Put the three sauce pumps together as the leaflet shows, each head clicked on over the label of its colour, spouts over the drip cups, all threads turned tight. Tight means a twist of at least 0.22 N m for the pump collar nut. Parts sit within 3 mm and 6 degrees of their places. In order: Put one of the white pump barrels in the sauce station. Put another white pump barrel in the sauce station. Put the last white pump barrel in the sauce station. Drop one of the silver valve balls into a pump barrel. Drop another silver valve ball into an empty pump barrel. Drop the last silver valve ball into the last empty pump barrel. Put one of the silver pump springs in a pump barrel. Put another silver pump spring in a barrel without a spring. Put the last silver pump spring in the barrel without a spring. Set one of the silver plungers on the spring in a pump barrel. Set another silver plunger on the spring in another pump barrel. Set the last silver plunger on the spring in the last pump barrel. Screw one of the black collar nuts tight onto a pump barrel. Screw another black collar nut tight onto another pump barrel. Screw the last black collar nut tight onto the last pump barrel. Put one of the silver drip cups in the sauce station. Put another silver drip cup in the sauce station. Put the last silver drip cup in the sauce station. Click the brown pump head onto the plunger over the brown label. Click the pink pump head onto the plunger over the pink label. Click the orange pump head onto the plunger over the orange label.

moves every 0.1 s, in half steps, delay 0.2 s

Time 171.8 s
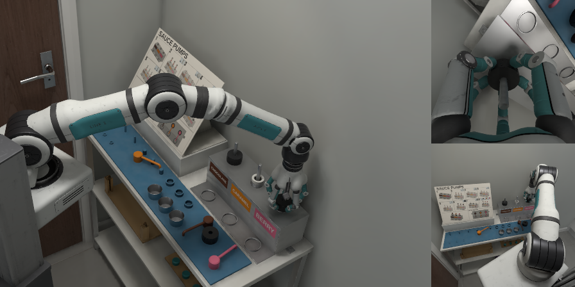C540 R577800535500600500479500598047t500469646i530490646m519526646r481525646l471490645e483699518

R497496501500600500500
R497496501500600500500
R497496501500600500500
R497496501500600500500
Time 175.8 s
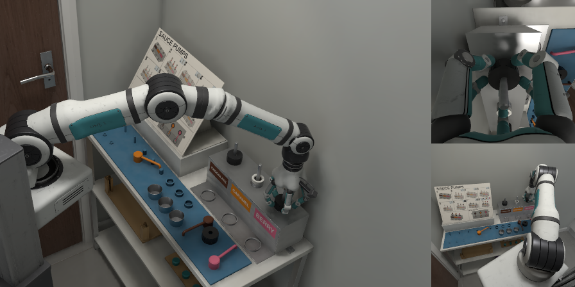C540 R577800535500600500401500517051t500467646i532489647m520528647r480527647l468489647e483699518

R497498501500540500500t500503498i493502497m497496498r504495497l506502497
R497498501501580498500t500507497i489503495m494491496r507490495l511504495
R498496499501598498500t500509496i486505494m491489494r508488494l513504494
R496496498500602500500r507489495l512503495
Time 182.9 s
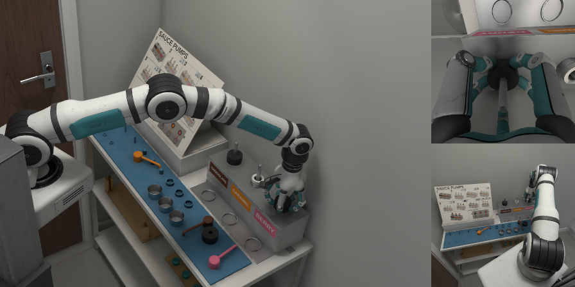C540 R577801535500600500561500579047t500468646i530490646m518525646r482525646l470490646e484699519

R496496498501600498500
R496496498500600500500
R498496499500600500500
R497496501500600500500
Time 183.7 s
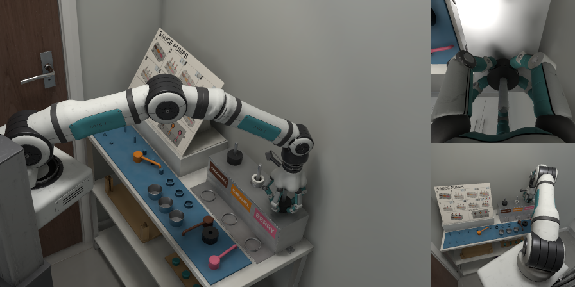C540 R577801535500600500586500449047t500468646i530490646m519525646r482525646l470490646e484700518

R496496500500558500500r500501500
Rt500499500i501500500m500501500r499500500l499500500
R498498499t500499500m500501500r499500500l499499500
R498498499t500497500i502499500m501502500r498501500l498499500
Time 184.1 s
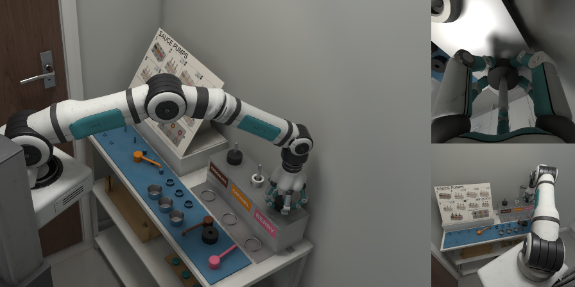C540 R577801535500600500556500417051t500467646i532489646m520527646r481527647l468490646e483699518

R498498499500492500500t500498500l498499500
R496498500500458500500r499502500
R496498500500420500500i502500500m501501500r498502500l498499500
R498496499501402498500t500499501i502500500m501501500r499502500
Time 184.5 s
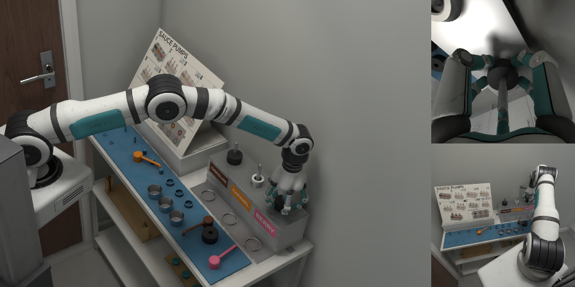C540 R577801535500600500573500431055t500464646i533489647m521529646r479528647l466489646e484700519

R498496499500400500500m501501500
R498496499500400500500t500499501m501501500
R497498501500400500500t500499500l499500500
R496498498500400500500
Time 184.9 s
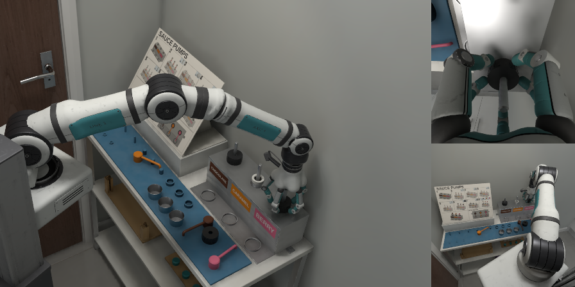C540 R577801535500600500600500492057t500463647i535489647m521530646r478530647l465489646e484700518

R496498498500400500500
R496498498500400500500
R497496501500400500500
R497496501500400500500
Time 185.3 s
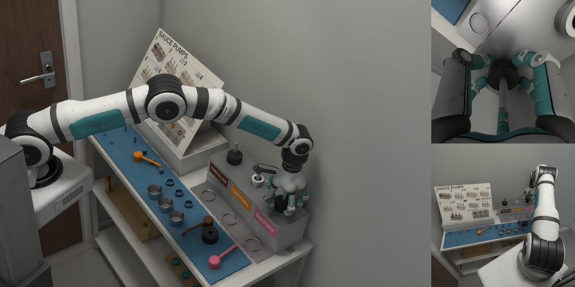C540 R577801535500600500577500563058t500463646i535489647m522530646r478530647l464489646e484700518

R498498499501400498500
R496498498501400498500
R496496498500398500500
R498496499498398499500
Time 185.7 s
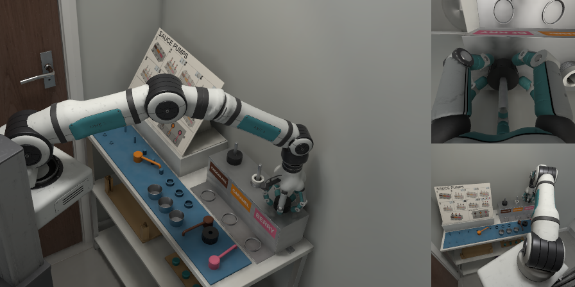C540 R577801535500600500512500599058t500462646i535489647m522530646r478530647l464489646e483699518

R498498499498400499500
R497498501500400500500
R497498501500400500500
R496496498500400500500t500502500i498500500m499499500r501498500l502500500
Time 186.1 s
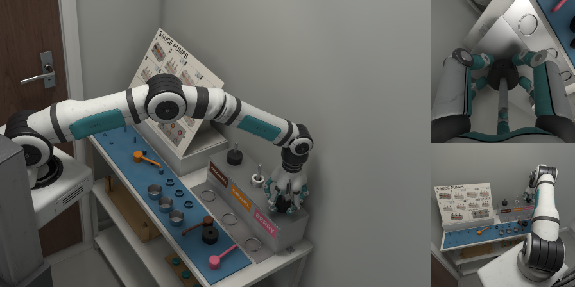C540 R577801535500600500439500579058t500462646i535489647m522530646r478530647l464489646e484700519

R496496498500400500500t500505500i495501500m497496500r503496500l504501500
R498498499500408500500
R498498499500442500500t500505500i495502500r503496500l504501500
R496498500501486498500t500504500m498497500l504501500
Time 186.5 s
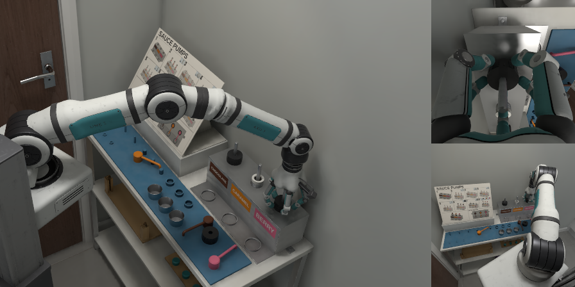C540 R577801535500600500401500512051t500467646i531489647m520527646r480527647l468489646e484700519

R496496498501540498500t500502499i496501499m498497499r503496498l504501499
R498498499500582500500t500506497i491503496m495493497r506492496l508503497
R498498499500598500500t500507497i489504495m494492496r507491495l509503496
R498496499500600500500i490504496
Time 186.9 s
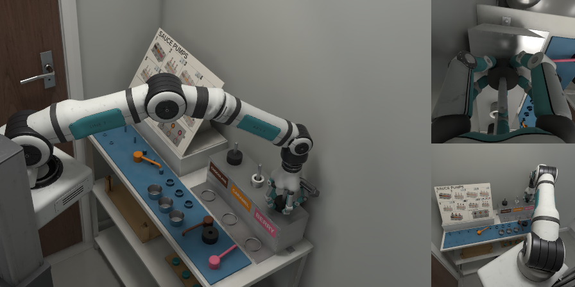C540 R577801535500600500412500547048t500468646i530490646m519526646r481526647l470490646e484700519

R498496499500602500500
R498496499500602500500l508502497
R496496498501600498500
R496496498501600498500
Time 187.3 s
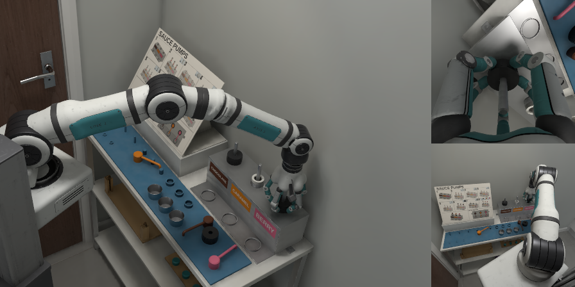C540 R577801535500600500470500595047t500468646i530490646m519526646r482526646l470491646e484700519

R498496499500600500500
R498496499500600500500
R498496499500600500500
R498496499500602500500
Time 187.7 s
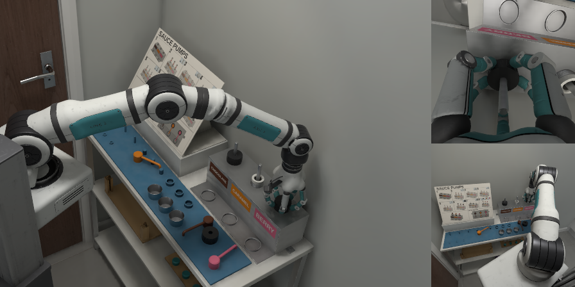C540 R577801535500600500536500593047t500468646i530490646m519526646r482526646l470490646e484700519

R496496498500602500500
R496496498501600498500
R496496498501600498500
R498496499500600500500r505491496l508501497
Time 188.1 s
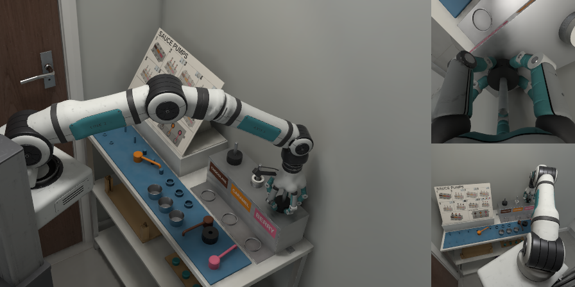C540 R577801535500600500594500533047t500468646i530490646m519526646r482526646l470491646e484699518

R498496499500600500500
R496496500500600500500
R496496500500600500500
R498496499500602500500
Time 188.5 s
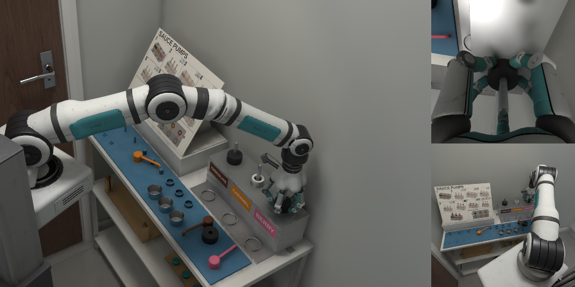C540 R577801535500600500591500459047t500468646i529488646m520525646r483526646l469492646e484700518

R498496499500596500500i492508496m490496497r502489497l509498497
R496496498501560498500i493511496r500487496l510497497
Ri494512496m489498497r499487497l511495497
hold
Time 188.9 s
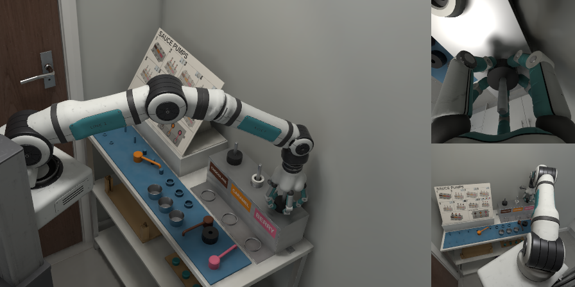C540 R577801535500600500557500418047t500468646i529488646m521523646r485528646l469493646e484700518

R496498498500502500500
Rt500505498i494505498m494497498r499490498l507499498
R496496500t500502499i498502499m499498499r500497499l503500499
Rt500499500i500499500m502499500r500501500l499501500
Rm502499500
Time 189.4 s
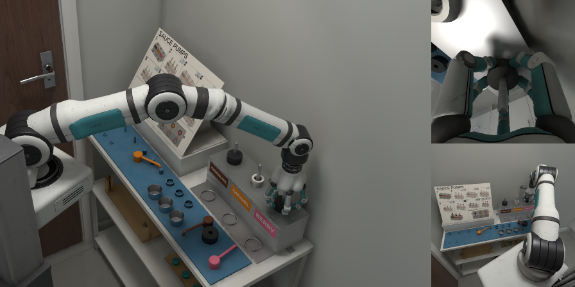C540 R577801535500600500557500418048t500468646i530489646m520525646r483527647l469491646e483699518

R498496499t500499500i500499500m502500500r500501500l499500500
R498496499500502500500t500499500i501500500r499501500l499499500
R496494498500500500500t500499500l499499500
R491480496500494500500t500496500i505499500m502503500r497504500l496498500
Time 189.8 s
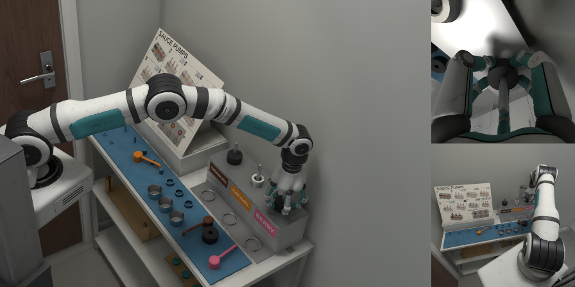C540 R577801535500600500556500417052t500466646i532488647m522526646r483529647l467491646e484699518

R482466491500488500500t500492500i508498500m504507500r494506500l492497500
R471464482500478500500t500489500i512497499m505512500r491508500l489495500
R462468476500468500500t500489500i514497499m506514500r491508500l488495500
R458474476500466500500t500492500i509498500m504509500l492496500
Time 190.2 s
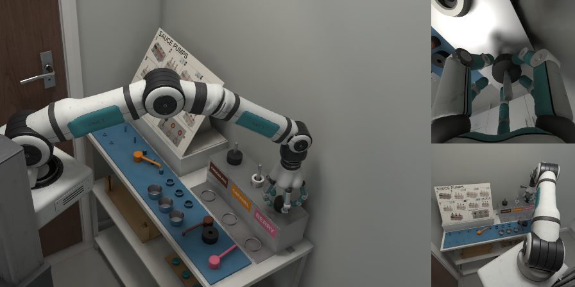C540 R572795532500600500566500425069t500457647i541486646m526534646r477535647l459488646e481692517

R456478476500466500500i504499500m502504500
R453482477500464500500
R451486478500464500500r499501500
R447490481499466502500
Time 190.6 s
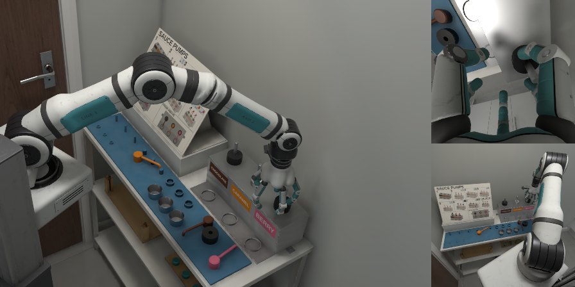C540 R563791527501600500584500446082t500451647i547485646m529540647r472539647l453485646e475680515

R447496481499466502500r499500500
R448502483500466500500
R448506485500466500500
R449512488500464500500
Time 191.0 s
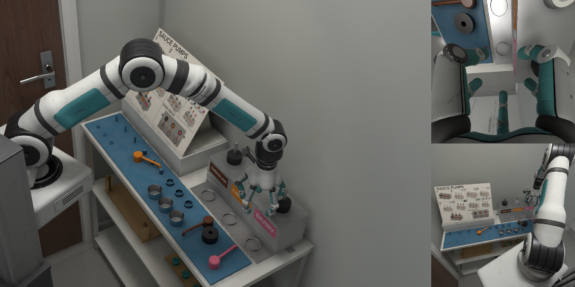C540 R552791523501600500595500470082t500451647i547485646m529540647r471539647l453485646e469672513

R451516489500464500500
R452522491499466502500
R453526494499466502500
R454530496500466500500
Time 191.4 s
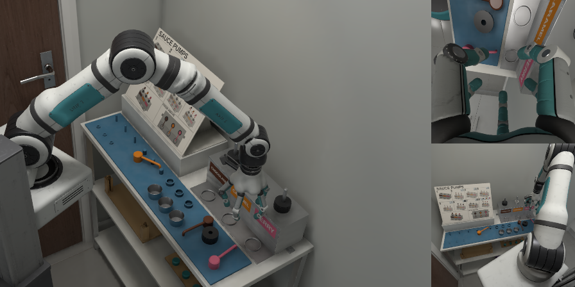C540 R543795521500600500600500494082t500451647i547485646m529540647r471539647l453485646e465667512

R458532496500466500500
R462534498500464500500
R463538500500464500500
R465540501500466500500
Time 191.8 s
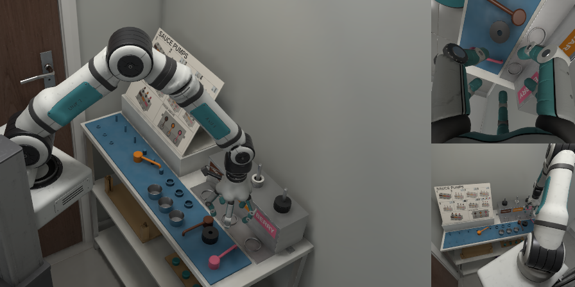C540 R534802521500600500598500521082t500451647i547485646m529540647r471539647l453485646e464666512

R468542500500466500500
R472544500500466500500
R478544502500466500500
R482542501500468500500
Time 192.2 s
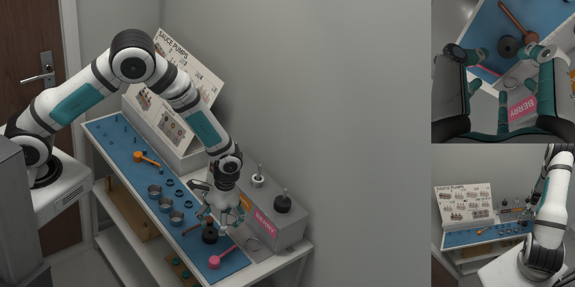C540 R527812521500600500589500546082t500451647i547485646m529540647r471539647l453485646e466669513

R488536502501474498500
R494520500501486498500
hold
hold
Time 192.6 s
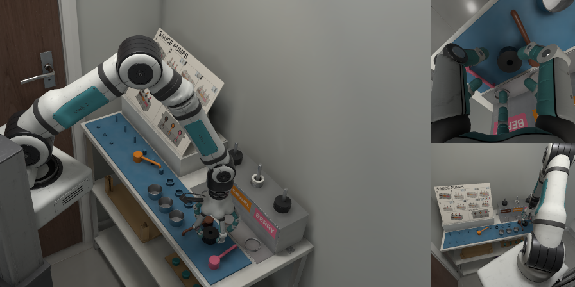C540 R525820521500600500579500562082t500451647i547485646m529540647r471539647l453485646e469672513

R498498499500500500500
R498500499
R498516499
R498530499
R498532499
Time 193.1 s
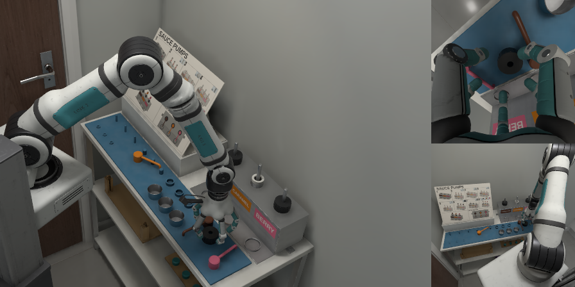C540 R525821521500600500578500562082t500451647i547485646m529540647r471539647l453485646e470673514

R498526499
R498522499
R498520499t500502500i499501500m499499500r501498500l501500500
R497510501t500505500i495502500m497496500r503496500l505501500
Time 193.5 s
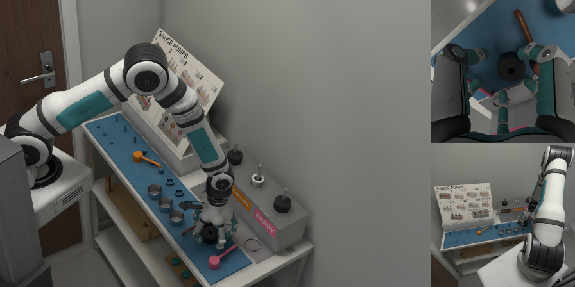C540 R525828521500600500578500562082t500451647i547485646m529540647r471539647l453485646e473678514

R496502505t500509500i492503500m495493500r505493500l508502500
R495498507t500510500i490503500m494491500r504495500l510503500
R494498504t500505500i495501500m497496500r503496500l504502500
R494498504t500504500i496501500m497496500r503496500l504502500
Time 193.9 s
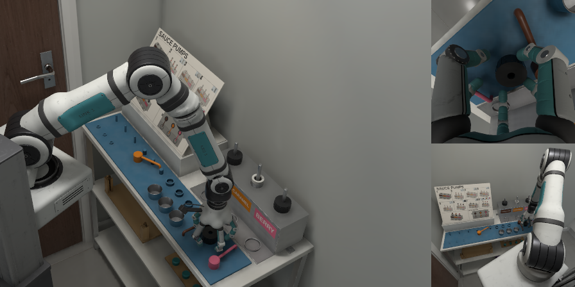C540 R524830522500600500578500562071t500457647i542487646m526536647r474535647l458486646e474679515

R496498505m499498499r502498499
R495496507t500507498i491503497m494491497r506492497l509503497
R495496507t500511496i486505495m491488495r509488495l514504495
R496498505t500502501i499501501m499499501r501499501l501500501
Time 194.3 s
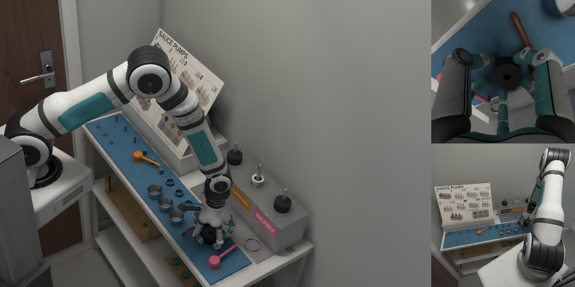C540 R524830523500600500578500562058t500464646i536488646m522530646r478530646l464489646e474679515

R494500504t500497501m503504502
Rt500502500i496501500m498497500r502497500l503501500
Rt500512496i484505494m491487494r510487494l515505494
R498498499t500517493i478507490m486481490r514481490l522507490
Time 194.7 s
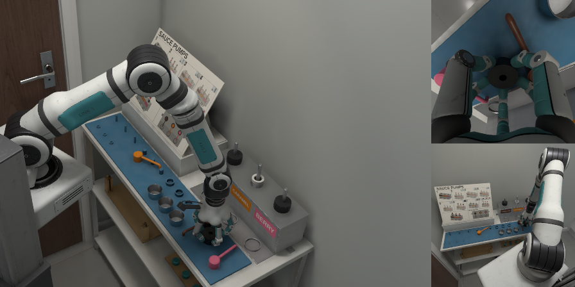C540 R523830525500600500578500562053t500466646i533489646m520528646r480528646l467489646e473679516

hold
Rt500514494m489484492
hold
R498488499500494500500
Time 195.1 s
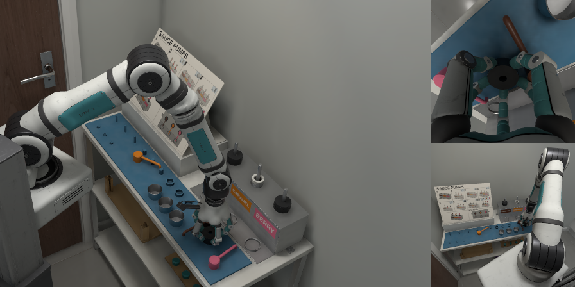C540 R523830525500600500578500562046t500469645i529490645m518525645r482525645l470490645e473679516

R500470500500486500500r511483491l518506492
R501458503500476500500
R502458505500468500500
R504462506500466500500
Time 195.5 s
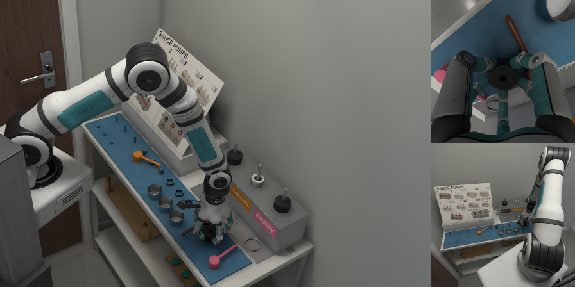C540 R523826525500600500574500568046t500469645i529490645m518525645r482525645l470490645e471675516

R508462507500464500500
R509462510500464500500
R511462511500464500500
R512464513500464500500
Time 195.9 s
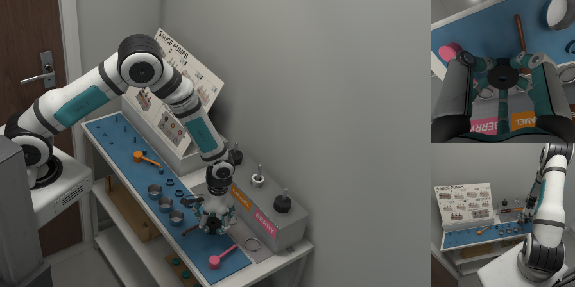C540 R525818526500600500553500585046t500469645i529490645m518525645r482525645l470490645e467671516

R512464513500466500500
R512466513500466500500
R514466514500464500500
R514466514500464500500
